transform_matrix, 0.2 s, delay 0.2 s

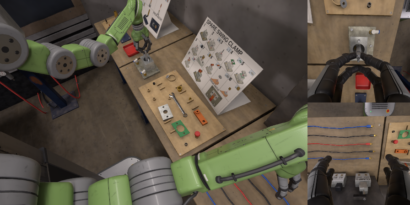R 561 -319 270, 0 0 -100, 0 100 0, 126, tips 18 -74 147, 18 74 147, -18 74 147, -18 -74 147. L 547 489 125, 0 0 -100, -100 2 0, 3, tips 18 9 146, 18 -11 146, -18 -5 145, -18 4 146. Base. Camera 299 -316 817, 15 53 -83, 88 -46 -14
right matrix: -1.000 0.000 -0.002 0.561 0.000 1.000 -0.001 -0.319 0.002 -0.001 -1.000 0.270; gripper: 0.126; thumb: 0.018 -0.074 0.147; index: 0.018 0.074 0.147; middle: -0.018 0.074 0.147; ring: -0.018 -0.074 0.147
left matrix: -0.015 -1.000 0.001 0.547 -1.000 0.015 0.002 0.489 -0.002 -0.001 -1.000 0.125; gripper: 0.003; thumb: 0.018 0.009 0.146; index: 0.018 -0.011 0.146; middle: -0.018 -0.005 0.145; ring: -0.018 0.004 0.146
base: 0.000 0.000 0.000

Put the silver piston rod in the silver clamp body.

right matrix: -1.000 0.000 -0.003 0.561 0.000 1.000 -0.001 -0.319 0.003 -0.001 -1.000 0.270
left matrix: -0.014 -1.000 0.001 0.547 -1.000 0.014 0.001 0.488 -0.001 -0.001 -1.000 0.124; gripper: 0.008; thumb: 0.018 0.011 0.146; index: 0.018 -0.014 0.147; middle: -0.018 -0.007 0.146; ring: -0.018 0.007 0.146
